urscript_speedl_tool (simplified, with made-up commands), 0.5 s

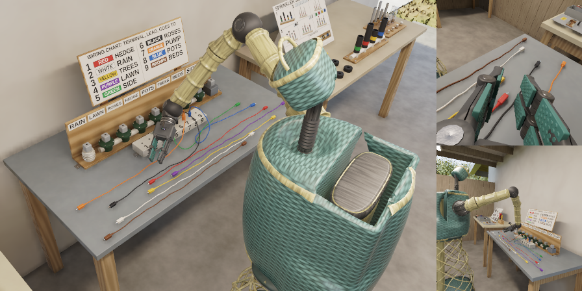R -197 1249 1363, -24 47 -85, -96 1 28, 28. Base. Camera 1355, 3 65 76, 100 -5 0

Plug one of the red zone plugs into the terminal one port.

speedl(in_tool([-0.048, -0.009, 0.093, -0.74, 0.29, 0.32]), a=5)
rq_move(191)
set_base([0.000, 0.000, 0.000])
